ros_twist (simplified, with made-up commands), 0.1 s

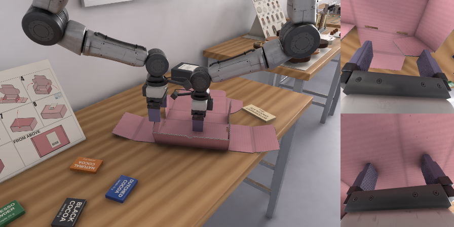R 177 -59 815, 0 0 -100, 88 -48 0, 94. L 158 106 900, -1 0 -100, -88 47 1, 94. Base. Camera -633 305 1351, 83 -25 -49, -30 -95 -1

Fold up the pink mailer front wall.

right_twist: {linear: {x: 0.000, y: 0.000, z: 0.000}, angular: {x: 0.00, y: 0.00, z: 0.00}}
right_gripper: {position: 0.094}
left_twist: {linear: {x: -0.117, y: 0.063, z: -0.011}, angular: {x: 0.00, y: 0.00, z: 0.00}}
left_gripper: {position: 0.094}
cmd_vel: {linear: {x: 0.000, y: 0.000}, angular: {z: 0.00}}
